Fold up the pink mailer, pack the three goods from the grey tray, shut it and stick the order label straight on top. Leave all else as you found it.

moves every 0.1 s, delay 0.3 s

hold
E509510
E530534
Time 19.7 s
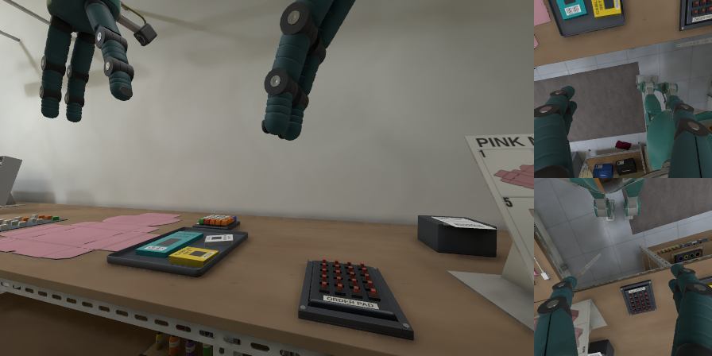C501 R519489275500600499412500548126t500425646i512574647m488574647e591448262 L449478308500600500587500452126t500575645i512426647m488426647e382448292 E529501

E553560
E565573
E556563
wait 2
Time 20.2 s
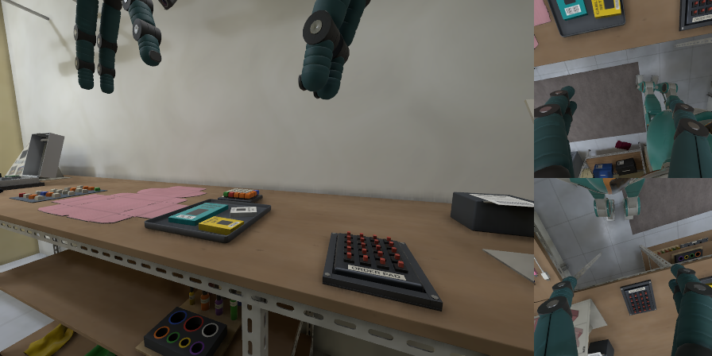C510 R526485271500600499420500560126t500425646i512574647m488574647e595445249 L461474313500600500580500440126t500575645i512426647m488426647e392445307 E537510

hold
hold
hold
hold
hold
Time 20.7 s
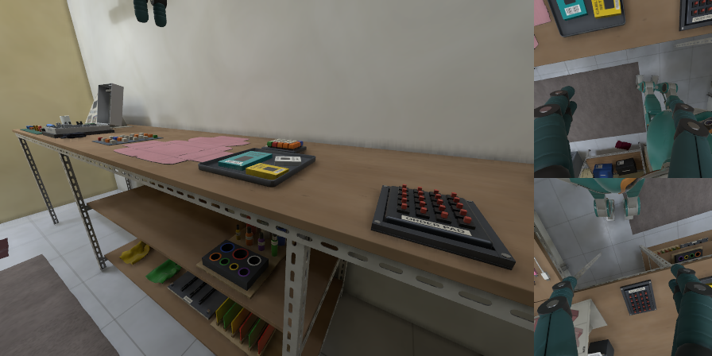C520 R532481267499600499430500572126t500425646i512574647m488574647e597441234 L475470319500600500570500428126t500575645i512426647m488426647e406441323 E546520

R500498500 L500498500
R499491499e498496500 L499491499500500499500e500495500
R499481499501500499500e496489499 L499482498e499487499
R499474499e494483497 L499475498501500499500e499479498
R499475499501500499500e494481495 L499476499501500499500e498477496
R500479500e494481493 L500478499e496476495
R500482500e495482492 L500482499e496474493
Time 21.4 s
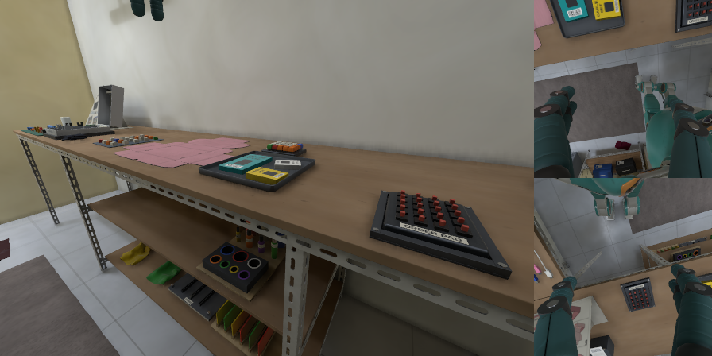C520 R532479266500600500430500571126t500425646i512574647m488574647e596443233 L474468318501600501570500428126t500575645i512426647m488426647e405442323 E546520

R500482499e494482490 L500482500e494472491
R500482499e493482489 L500483500500501500500e494469489
R500482500e491482487 L501483500e494466486
R501486501e490485485 L502486501499500501500e494461483
R502494502499500501500e491493486 L503493502e496459480
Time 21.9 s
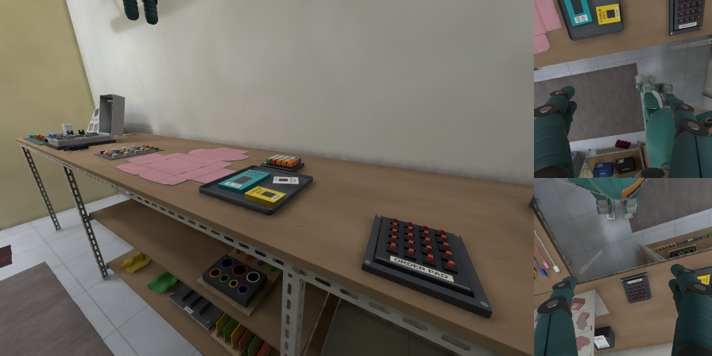C520 R530481265501600501430500571126t500425646i512574647m488574647e592446228 L473470316502600502570500428126t500575645i512426647m488426647e402442318 E546520

R503503502498500502500e496504494 L503501503499500501500e499471485
hold
L500504502499500501500
hold
hold
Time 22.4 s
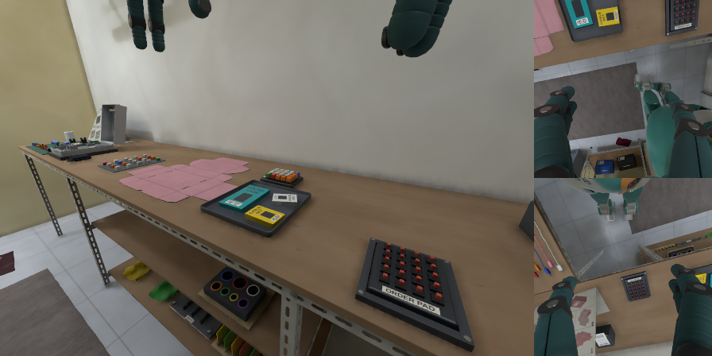C520 R531490265499600499430500572126t500425646i512574647m488574647e587453221 L473478317500600500569500428126t500575645i512426647m488426647e400435309 E546520

hold
hold
hold
hold
hold
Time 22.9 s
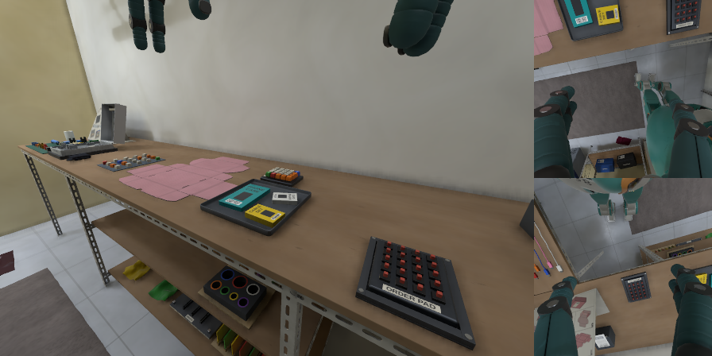C520 R531489265499600499430500572126t500425646i512574647m488574647e587453222 L473478317500600500569500428126t500575645i512426647m488426647e400435310 E546520

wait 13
E496501
E477504
E446509
E412515
E386520
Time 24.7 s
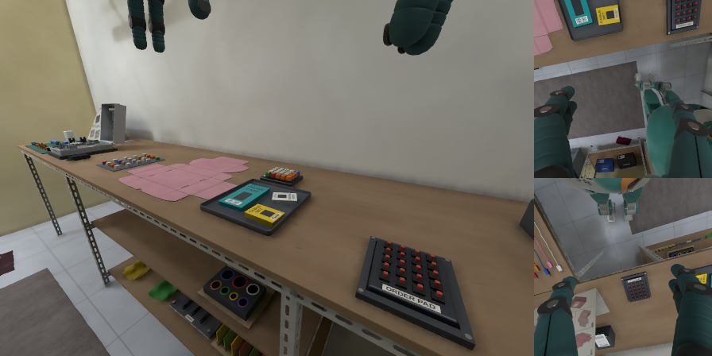C520 R530489265499600499430500571126t500425646i512574647m488574647e587453222 L473478317500600500570500428126t500575645i512426647m488426647e400435309 E546520

E375522
E381521
E404517
E439511
hold
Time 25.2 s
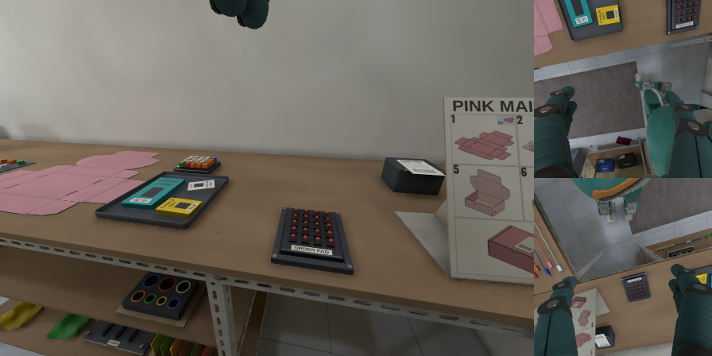C525 R511487274500600499406500534126t500425646i512574647m488574647e581451260 L437476296500600500594500466126t500575645i512426647m488426647e374433257 E520524

hold
hold
hold
hold
hold
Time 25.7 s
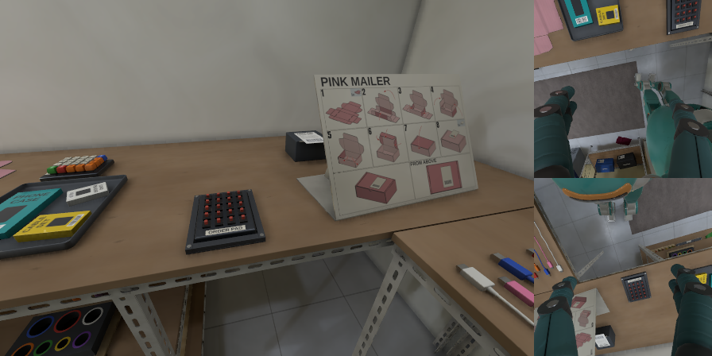C528 R494485275500600499400500500126t500425646i512574647m488574647e565450285 L417475271500600500600500499126t500575645i512426647m488426647e371432213 E500528

hold
B500501500
B500502500
B500504501
B499506501
B499509501
B499510502
R499500500 B499512502
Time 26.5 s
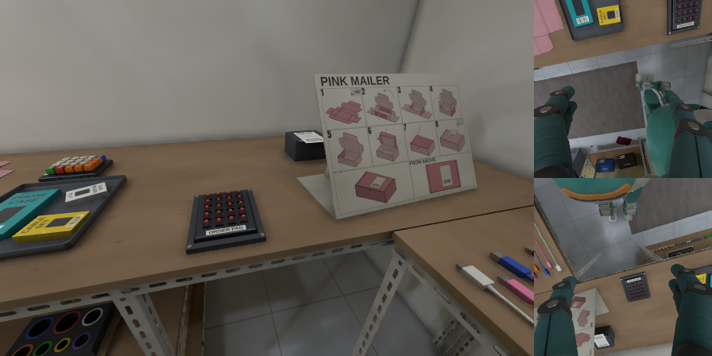C528 R494485275500600499400500500126t500425646i512574647m488574647e565450285 L417475270500600500600500499126t500575645i512426647m488426647e371432213 E500528

B499514502
B499515502
B499517503
B499519503
B498520503
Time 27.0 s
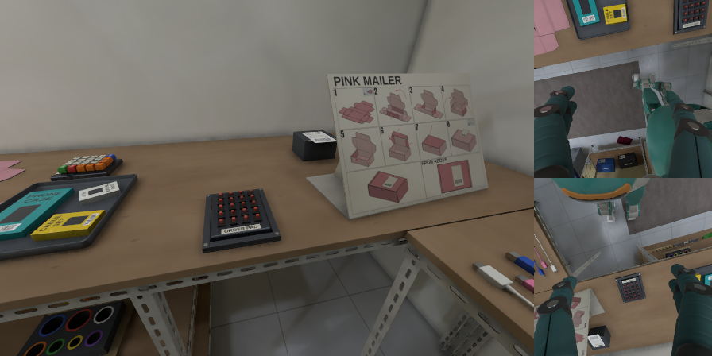C528 R494485275500600499400500500126t500425646i512574647m488574647e566450285 L417475270500600500600500499126t500575645i512426647m488426647e372432213 E500528

B498522503
B498524504
B498525504
B498526504
B498528504
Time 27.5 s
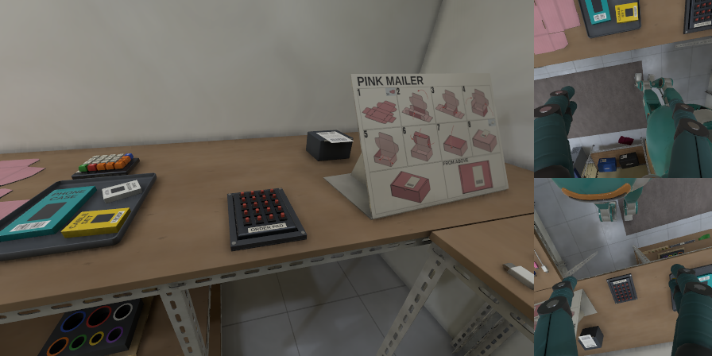C528 R494485275500600499400500500126t500425646i512574647m488574647e566450286 L417475270500600500600500499126t500575645i512426647m488426647e372432213 E500528

B497530505
B497531505
B497532505
B497533505
B497534505
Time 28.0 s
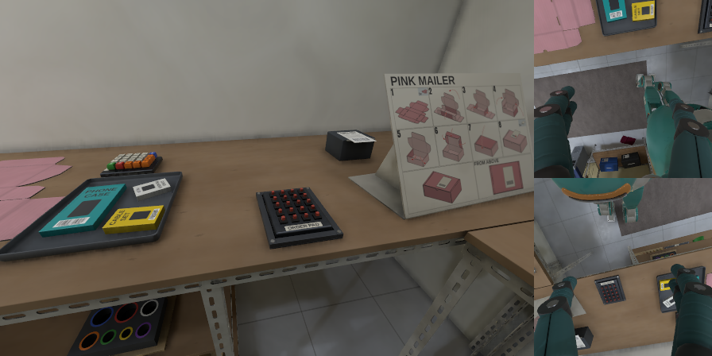C528 R494485275500600499400500500126t500425646i512574647m488574647e567450285 L417475270500600500600500499126t500575645i512426647m488426647e373432213 E500528

B497535506
B497536506
B497537506
B497537506
B497538506
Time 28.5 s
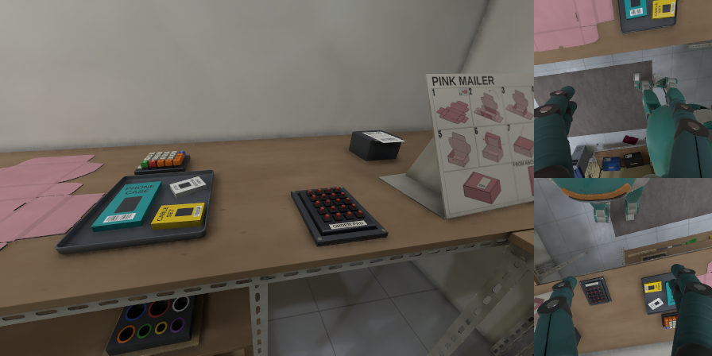C528 R494485275500600499400500500126t500425646i512574647m488574647e567450285 L417475270500600500600500499126t500575645i512426647m488426647e373432213 E500528

B497539506
B497540506
B497540506
B496540506
B496541507
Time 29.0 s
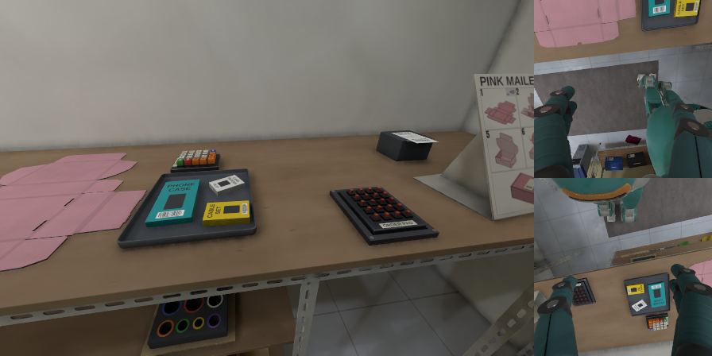C528 R494485275500600499400500500126t500425646i512574647m488574647e567450285 L417475270500600500600500499126t500575645i512426647m488426647e373432213 E500528

B497541507
B497541506
B497541506
B496541506
B496541507
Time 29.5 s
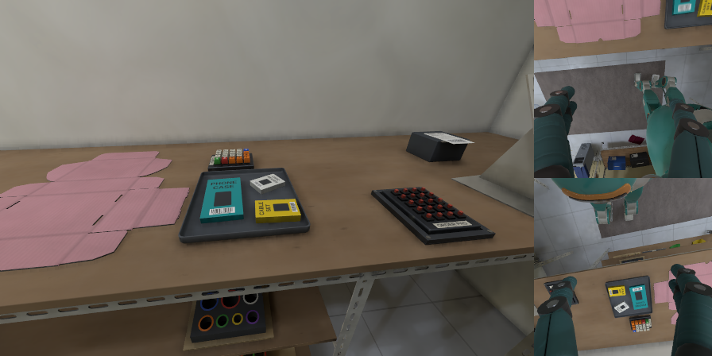C528 R494485275500600499400500500126t500425646i512574647m488574647e567450286 L417475270500600500600500499126t500575645i512426647m488426647e373432214 E500528

B496541507
B497540506
B497539506
B497539506
B497539506
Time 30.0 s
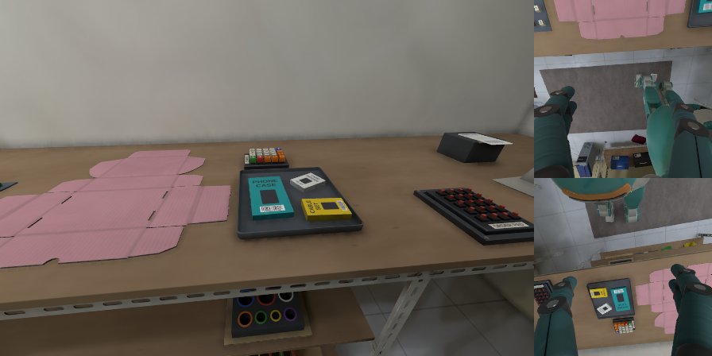C528 R494485275500600499400500500126t500425646i512574647m488574647e567450286 L417475270500600500600500499126t500575645i512426647m488426647e373432214 E500528

B497538506
B497538506
B497537506
B497536506
B497534505
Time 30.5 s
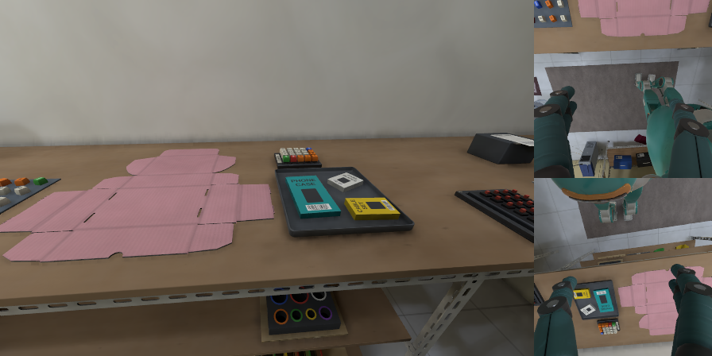C528 R494485275500600499400500500126t500425646i512574647m488574647e567450286 L417475270500600500600500499126t500575645i512426647m488426647e373432213 E500528

B497533505
B497533505
B497532505
B497530505
B498529505
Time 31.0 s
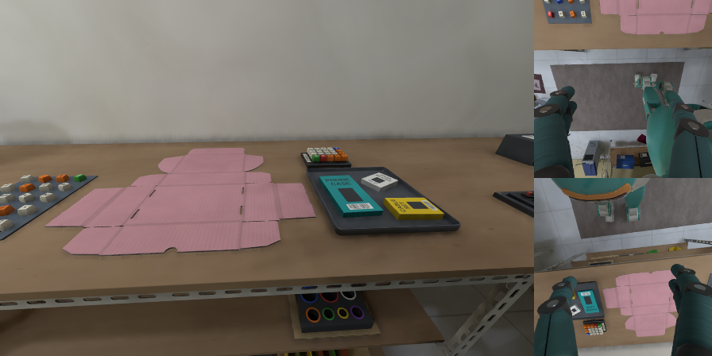C528 R494485275500600499400500500126t500425646i512574647m488574647e567450286 L417475270500600500600500499126t500575645i512426647m488426647e373432213 E500528

B498527504
B498526504
B498525504
B498523504
B498521503
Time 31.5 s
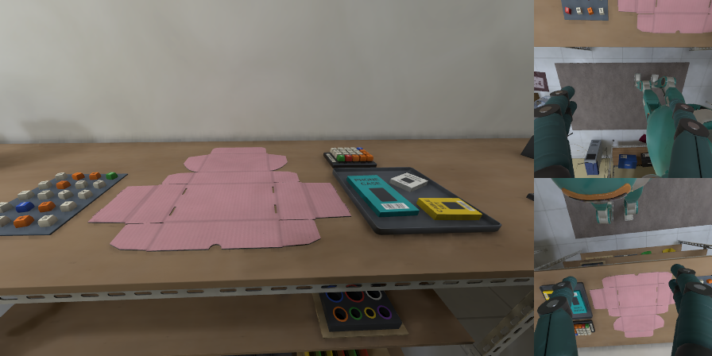C528 R494485275500600499400500500126t500425646i512574647m488574647e567450285 L417475270500600500600500499126t500575645i512426647m488426647e373432213 E500528

B498520503
B499518503
B499516502
B499514502
B499513502
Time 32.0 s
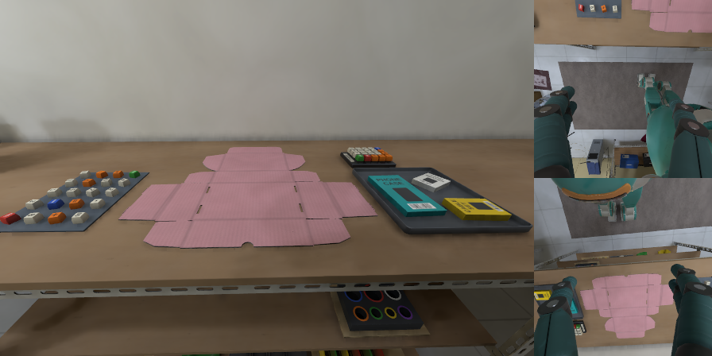C528 R494485275500600499400500500126t500425646i512574647m488574647e566450286 L417475270500600500600500499126t500575645i512426647m488426647e372432213 E500528

B499511502
B499509501
B499508501
B500506501
B500503501
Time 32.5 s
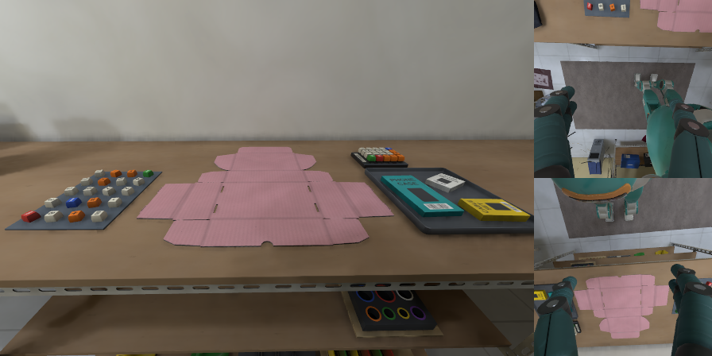C528 R494485275500600499400500500126t500425646i512574647m488574647e566450286 L417475270500600500600500499126t500575645i512426647m488426647e372432213 E500528

B500501500
hold
hold
hold
hold
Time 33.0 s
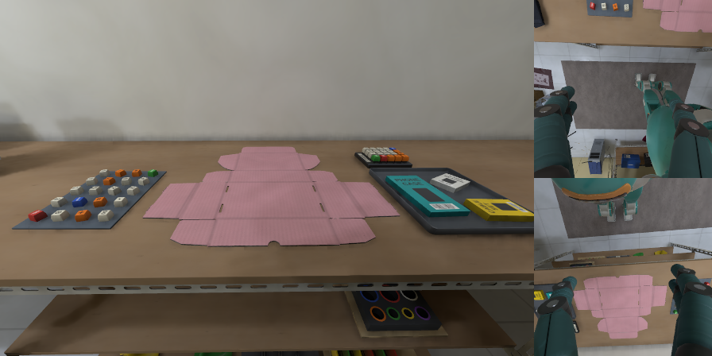C528 R494485275500600499400500500126t500425646i512574647m488574647e565450285 L417475270500600500600500499126t500575645i512426647m488426647e371432213 E500528

hold
L498500502501499499500
L496501505502497498500
L493502508503496497500
L490502511504495496500
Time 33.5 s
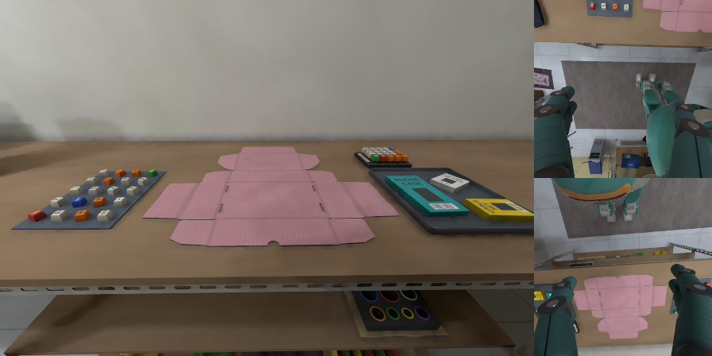C528 R494485275500600499400500500126t500425646i512574647m488574647e565450285 L417475271500600500600500499126t500575645i512426647m488426647e371432213 E500528

L487503514504493494500
L485505518505492493500
L483506520506491493500
L480508522507490492500
L478512525507489491500e489523498
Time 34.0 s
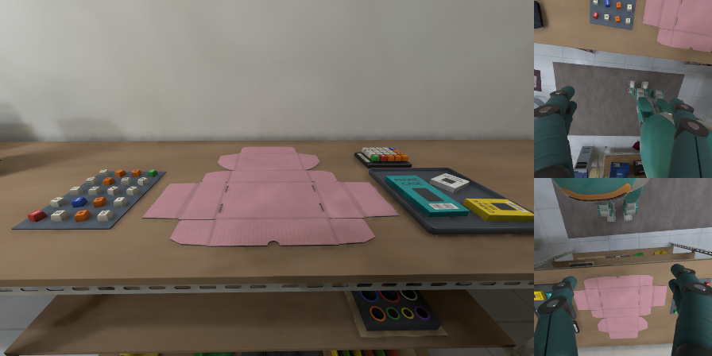C528 R494485275500600499400500500126t500425646i512574647m488574647e565450285 L412476277508599507599492509126t500575645i512426647m488426647e368437212 E500528

L477515528507489490500e489528502
L478518531507489490500e490531504
L479523532506489490500e492531507
L480530534505489491500e493533511
Re500502501 L484533536505490491500e496536515
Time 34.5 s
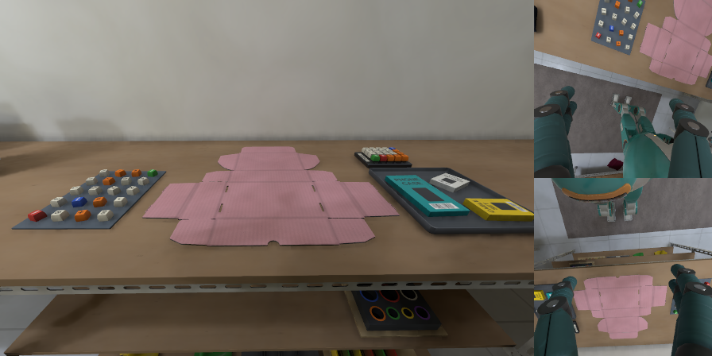C528 R494485275500600499400500500126t500425646i512574647m488574647e565450286 L401481290522595522593473525126t500575645i512426647m488426647e364448210 E500528

L489537538505491491500e498537517
Re500499499 L495541540504492493500e502535522
L502544542503493494500e505533527
L510543543503495496500e509529530
L518550542501497497500e512529534
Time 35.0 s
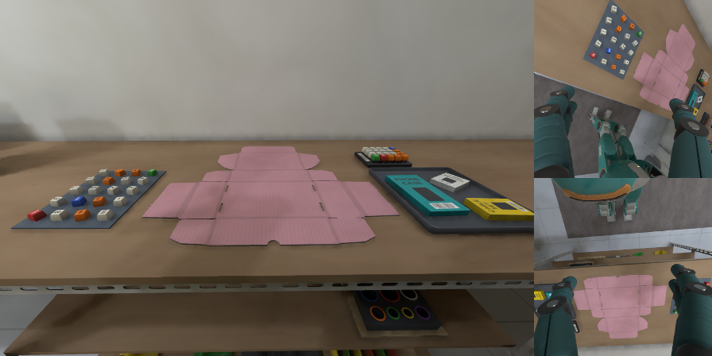C528 R494485275500600499400500500126t500425646i512574647m488574647e565449286 L392498310533588535580454538126t500575645i512426647m488426647e361465217 E500528

L525546542502499499500e515524535
L532546541502500501500e519521537
L537540540503502503500e522516538
L542537537503504505500e525513539
L545535534503505506500e527510538
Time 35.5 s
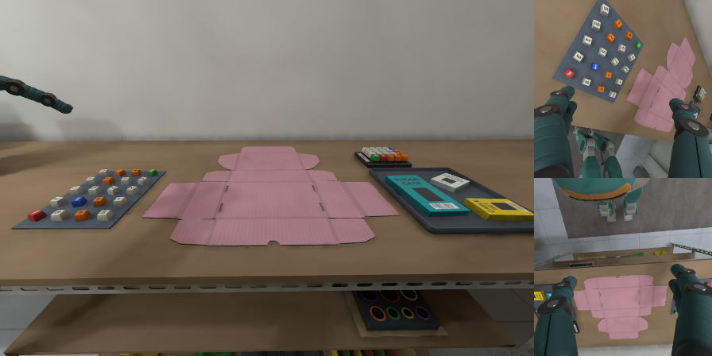C528 R494485275500600499400500500126t500425646i512574647m488574647e565450286 L401523333536584540575448541126t500575645i512426647m488426647e366482235 E500528

L545528533504506508500e529504537
L545523530505507509500e530500535
L544519527506508510500e531498533
L542514526507509511500e531495530
L539509524508509511500e531492527
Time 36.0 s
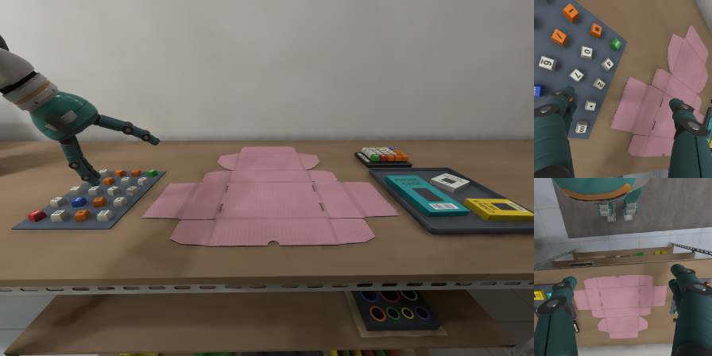C528 R494485275500600499400500500126t500425646i512574647m488574647e565450285 L423541353530586542584455531126t500575645i512426647m488426647e381489256 E500528

L536506521508509511500e529492523
L532502519508509510500e528491520
L529501517507508510500e526491518
L525496516507507509500e523489515
L521497513506507508500e520491512
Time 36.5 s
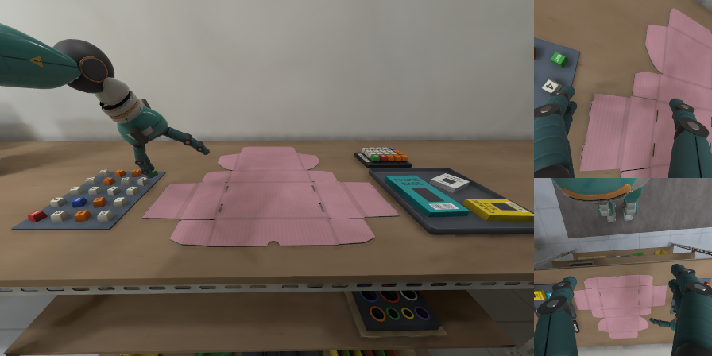C528 R494485275500600499400500500126t500425646i512574647m488574647e565450285 L444547367521585549595470511126t500575645i512426647m488426647e397486272 E500528

L517494511506506507500e517492509
L514496509505505506500e514494507
L510497507504503504500e510495505
L507498504502502502500e506497503
L503497502501501501500e503497501
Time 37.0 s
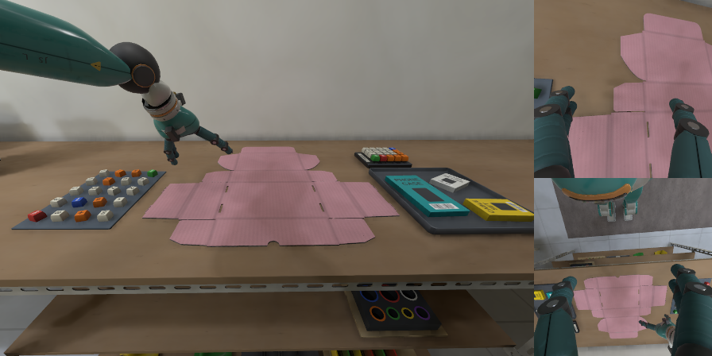C528 R494485275500600499400500500126t500425646i512574647m488574647e565450286 L456545374515581556599485496126t500575645i512426647m488426647e410481279 E500528

hold
hold
L500501500
hold
hold
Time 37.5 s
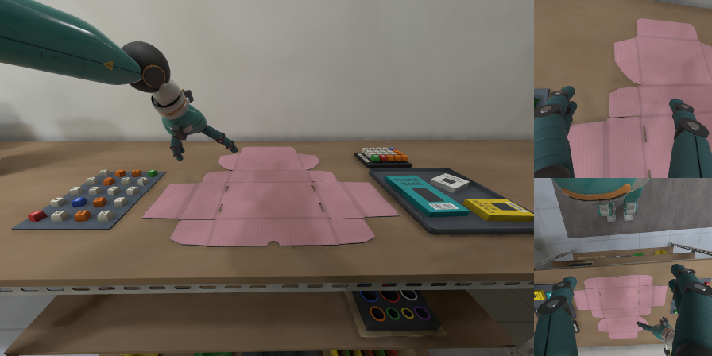C528 R494485275500600499400500500126t500425646i512574647m488574647e565450286 L458544376514580558599488493126t500575645i512426647m488426647e413479281 E500528

R499501502
R497502505501501502500
R494503509502502503500
R492504514503503505500
R490506519504504506500
R490508523505505507500
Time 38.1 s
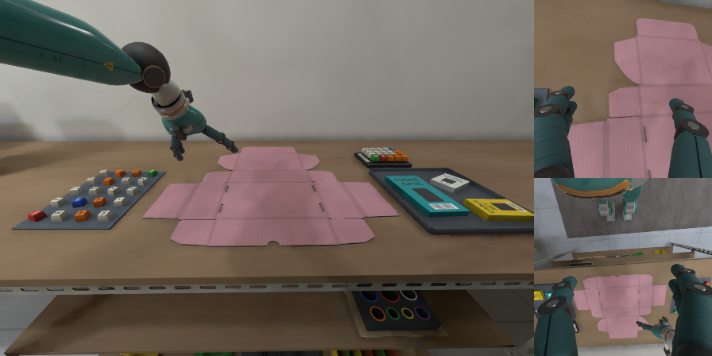C528 R494486276499600500400499501126t500425646i512574647m488574647e565450286 L458545376514580558599488493126t500575645i512426647m488426647e413479281 E500528

R488509528506505508500e505505501
R487509533508506509500e506505500
R488509538510506509500e506508500
R489509543511506510500e507510501
R491511548512506510500e508512501
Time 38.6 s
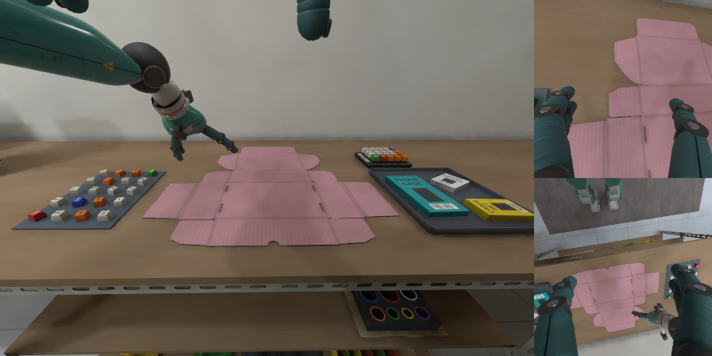C528 R488489287488599508401487508126t500425646i512574647m488574647e567453286 L458545376514580558599488493126t500575645i512426647m488426647e413479281 E500528

R493510552514506510500e508513501
R496508556517505509500e509512500
R500509558519505509500
R504507560520504508500
R508506561522502506500
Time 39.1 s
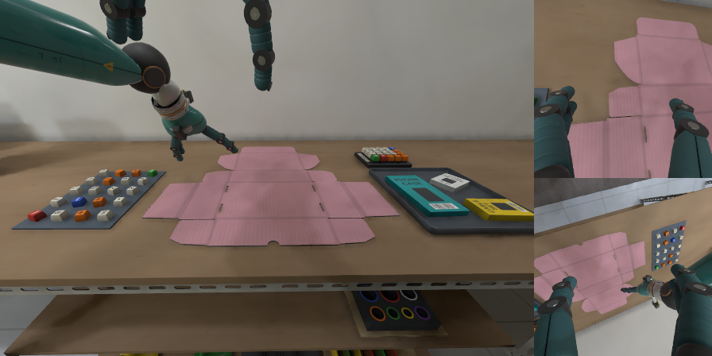C528 R482494312473591530407467514126t500425646i512574647m488574647e570459286 L458544376514580558599488493126t500575645i512426647m488426647e413479281 E500528

R511506560523501503500
R515506557524500501500
R518505553526498499500
R520506548526495496500e512516496
R520507542526493492500e512515496
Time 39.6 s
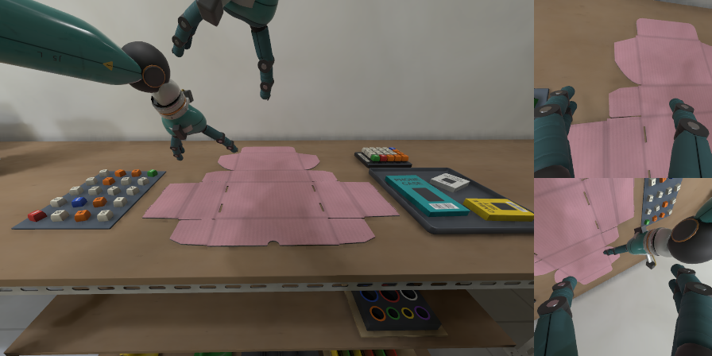C528 R483498343465573559412453506126t500425646i512574647m488574647e575467286 L458544376514580558599488493126t500575645i512426647m488426647e413479281 E500528

R519508535526491489500e511516496
R517512527525489487500e511518495
R514510521525487484500e511516495
R510511513525484480500e510514495
R505514506524482477500e509513496
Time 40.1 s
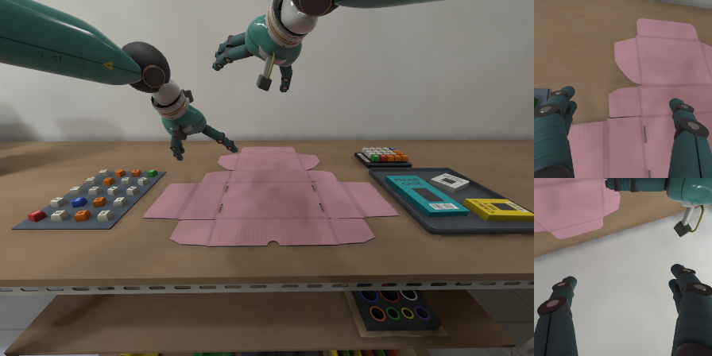C528 R494501371463538585409466475126t500425646i512574647m488574647e580476285 L458545376514580558599488493126t500575645i512426647m488426647e413479281 E500528

R500511501523481475500e507509496
R498515496522481473500e506508496
R496514492522480471500e505505497
R496516490522479469500e504502498
R497517489521479468500
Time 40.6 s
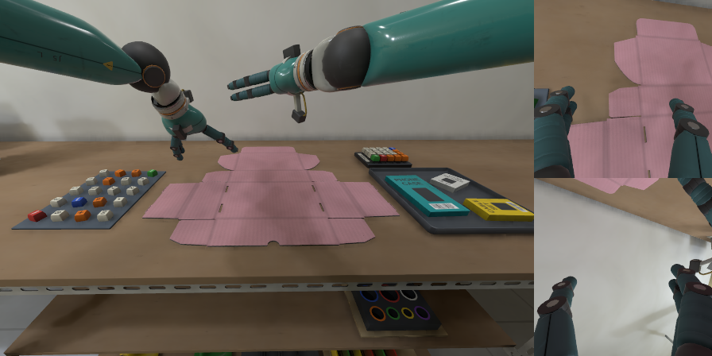C528 R498507378447517583419519444126t500425646i512574647m488574647e585483282 L458545376514580558599488493126t500575645i512426647m488426647e413479281 E500528

R499519489520480467500
R502521490519480467500
R507524492518481467500e502499500
R512525494517482467500e502499500
R518526497515484467500e501497500
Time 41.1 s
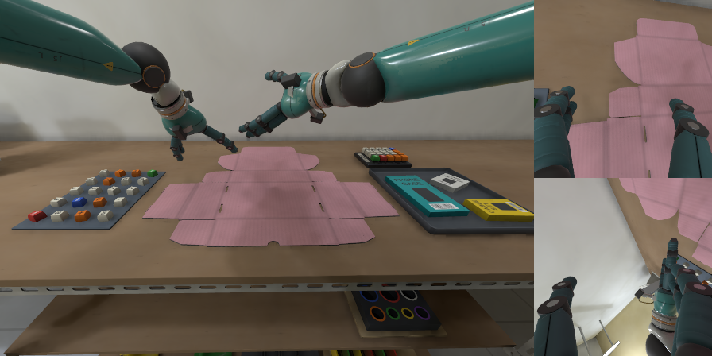C528 R496516372429523566472577442126t500425646i512574647m488574647e587483281 L458545376514580558599488493126t500575645i512426647m488426647e413479281 E500528

R523524499514485467500e501495500
R526525501513487468500e501496500
R529524503511488469500e500497501
R532520505509489471500e500496501
R534517507508491473500e500496500
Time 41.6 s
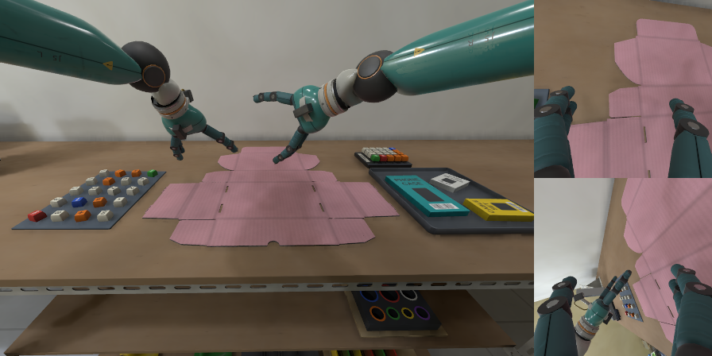C528 R504530369432550554540587471126t500425646i512574647m488574647e588482281 L458544376514580558599488493126t500575645i512426647m488426647e413479281 E500528

R533515507507492474500e500497500
R532511507506494476500e500497501
R531508507505495478500e501497500
R530506507505496480500e501498500
R527504507504496482500e500498500
